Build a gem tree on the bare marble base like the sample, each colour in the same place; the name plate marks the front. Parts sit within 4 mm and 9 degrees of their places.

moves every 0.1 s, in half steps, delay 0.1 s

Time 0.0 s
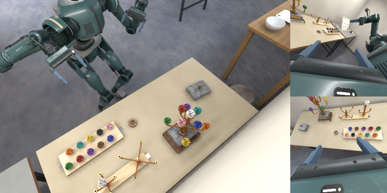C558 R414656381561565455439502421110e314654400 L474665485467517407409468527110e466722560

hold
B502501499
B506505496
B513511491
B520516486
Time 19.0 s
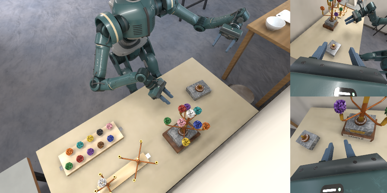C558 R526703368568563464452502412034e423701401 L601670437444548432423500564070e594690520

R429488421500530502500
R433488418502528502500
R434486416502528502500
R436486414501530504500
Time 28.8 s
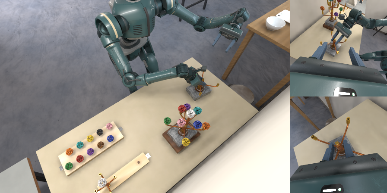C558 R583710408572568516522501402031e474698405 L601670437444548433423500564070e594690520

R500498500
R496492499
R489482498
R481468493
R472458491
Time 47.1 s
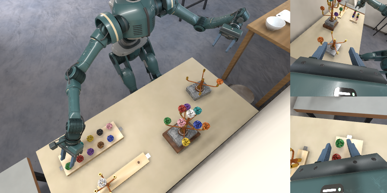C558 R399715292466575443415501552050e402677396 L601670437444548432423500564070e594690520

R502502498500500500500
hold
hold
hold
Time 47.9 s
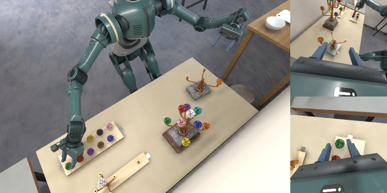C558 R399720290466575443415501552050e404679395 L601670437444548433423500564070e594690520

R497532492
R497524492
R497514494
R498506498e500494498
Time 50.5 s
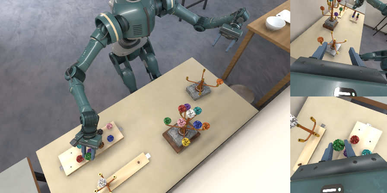C558 R432711300488581442402500520035e400676396 L601670437444548433423500564070e594690520

R591502565500470498500
R589504567500470498500
R587506568500470498500
R586506570500470498500
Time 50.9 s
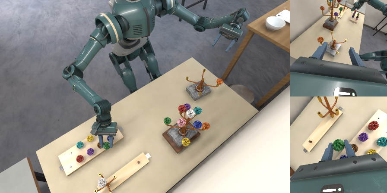C558 R452711314502581441400501498035e397676398 L601670437444548433423500564070e594690520

R584506572498470498500
R584506574496472499500
R582506575497472496500
R582506575497470496500
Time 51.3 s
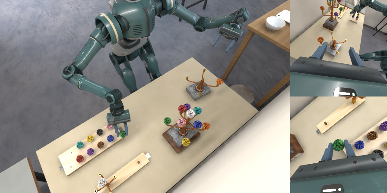C558 R470712330516579441403502476035e397678399 L601670437444548433423500564070e594690520

R582506575496470499500
R581504577496472499500
R581502577498472498500
R581500577498472498500
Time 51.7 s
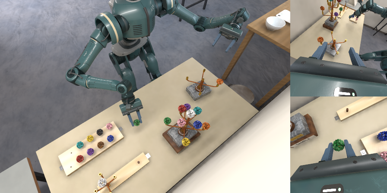C558 R488713346529577444410502456035e402683398 L601670437444548433423500564070e594690520

R581498577496474499500
R581494577498474498500
R581492577498474498500
R580488575498474498500
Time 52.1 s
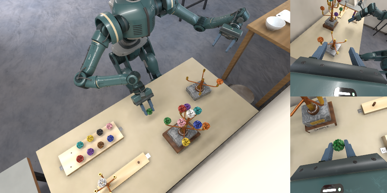C558 R506713362541576449421501439035e413691397 L601670437444548433423500564070e594690520

R581486577498474498500
R580482575498476498500
R578476575500478498500
R576470574500478500500
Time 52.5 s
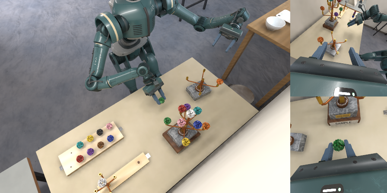C558 R523709379550575456433501426035e429696395 L601670437444548433423500564070e594690520

R574464572500480500500
R573458570500482500500
R573454568500484500500
R573454568500484500500
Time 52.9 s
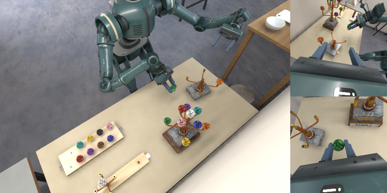C558 R539701394556575463445501417035e449696395 L601670437444548433423500564070e594690520

R571454571502484500500e591466500
R571460571502484500500e583454499
R571472569500484500500
R556492553500488500500
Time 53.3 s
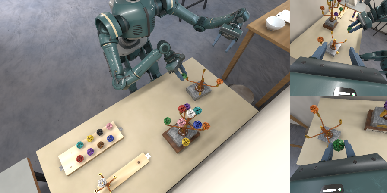C558 R555692409559575470455501411035e468688396 L601670437444548433423500564070e594689520

R529514527
R507524507
R500520500502498500500
R500510500
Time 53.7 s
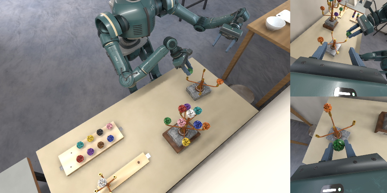C558 R561695414560575473458501409035e470690397 L601670437444548433423500564070e594690520

R500506500500500500500
hold
hold
hold
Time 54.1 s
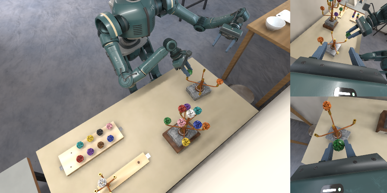C558 R561696414560575473459501409035e470690398 L601670437444548433423500564070e594690520

R496504503
R494508503
R496510501
R500510500
R500512500
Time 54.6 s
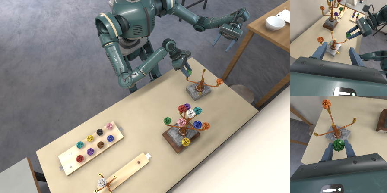C558 R560697414561575473459501409035e469691398 L601670437444548433423500564070e594690520

R500512500
R500510500
R500508500
hold
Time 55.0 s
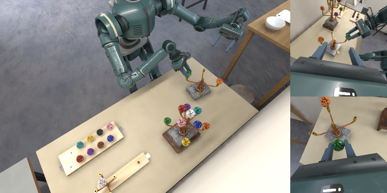C558 R561700415561575473459501409035e468692398 L601670437444548433423500564070e594690520

hold
hold
R502506500
R502510500
